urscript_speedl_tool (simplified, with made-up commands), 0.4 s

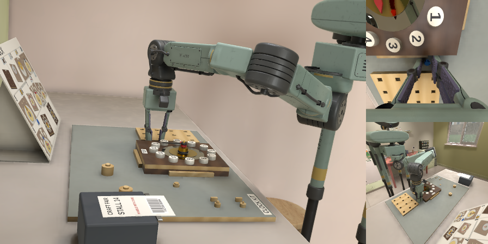R -40 352 1204, 0 100 0, -98 0 -20, 22. Base. Camera 383, 3 24 97, 99 -11 0

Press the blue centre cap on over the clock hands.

speedl(in_tool([0.000, -0.003, 0.001, 0.00, 0.00, 0.00]), a=5)
rq_move(255)
set_base([0.000, 0.000, 0.000])
